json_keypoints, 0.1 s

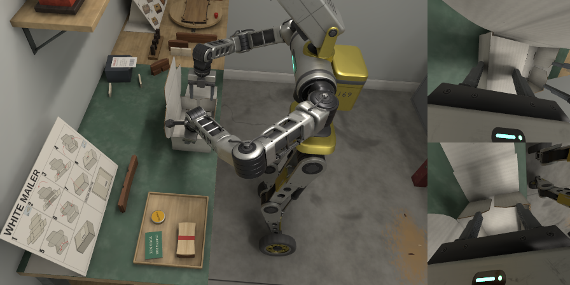R 437 -93 91, 0 9 -100, -100 3 0, 75. L 468 116 87, 18 -43 -88, -12 -90 41, 62. Base. Camera 352 977 1082, 1 -64 -77, -100 -6 4
{"right": {"points": [437.3, -104.3, 211.0, 484.7, -94.7, 91.4, 390.1, -91.9, 91.6]}, "left": {"points": [446.3, 167.4, 193.2, 463.5, 78.8, 104.1, 473.1, 153.3, 70.0]}, "base": [0.0, 0.0, 0.000]}

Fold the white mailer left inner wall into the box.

{"right": {"points": [437.1, -104.1, 206.1, 484.9, -94.7, 86.6, 390.4, -91.8, 86.5]}, "left": {"points": [437.0, 147.3, 186.8, 463.7, 77.4, 85.5, 471.1, 150.9, 65.6]}, "base": [-0.1, 0.0, 0.000]}
